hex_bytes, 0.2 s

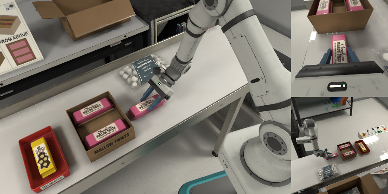R -32 749 612, -67 62 -42, -53 1 85, 51. Base. Camera 784, -4 75 66, 100 5 0

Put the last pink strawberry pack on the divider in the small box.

83B8007D2800800800918800800800
